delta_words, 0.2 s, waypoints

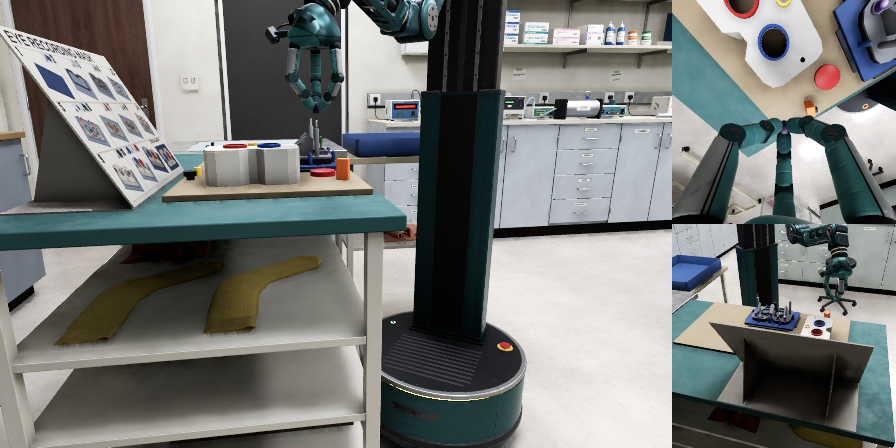R -37 -6 839, -1 100 0, 85 1 53, 6, tips 0 -11 152, 10 6 152, -10 6 152. Base. Camera 1014, 0 26 97, 100 1 0

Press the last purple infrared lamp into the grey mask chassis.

R left 5 up 29 away 17 cw 7 tipright 1 close 6t500513493i483490489m517491489 B500500500
